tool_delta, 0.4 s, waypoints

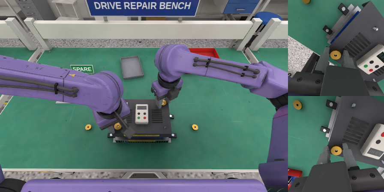R 77 441 274, 0 100 -1, -88 0 -48, 34. L -93 441 174, 0 100 0, 87 0 49, 34. Base. Head 0 56. Camera 572, 0 82 57, 100 0 0

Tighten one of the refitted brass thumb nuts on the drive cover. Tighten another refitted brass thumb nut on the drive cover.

R501501500500499549479 L500500500500500549480 B500500500 E500500
